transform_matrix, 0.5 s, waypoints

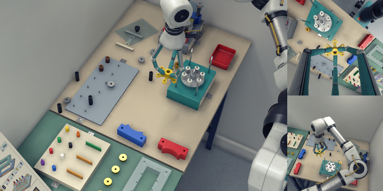R 486 -185 180, 0 1 -100, -14 99 1, 21, tips 0 -17 198, 14 8 199, -15 9 199. Base. Camera 48 793 1439, 29 -53 -80, -85 -52 4
matrix: -0.991 -0.137 0.005 0.486 -0.137 0.991 0.007 -0.185 -0.006 0.006 -1.000 0.180; gripper: 0.021; thumb: 0.000 -0.017 0.198; index: 0.014 0.008 0.199; middle: -0.015 0.009 0.199
base: 0.000 0.000 0.000

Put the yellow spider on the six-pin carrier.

matrix: -0.995 -0.100 0.003 0.439 -0.100 0.995 0.000 -0.297 -0.003 0.000 -1.000 0.160; gripper: 0.006; thumb: 0.000 -0.005 0.194; index: -0.002 -0.001 0.192; middle: 0.001 -0.002 0.192
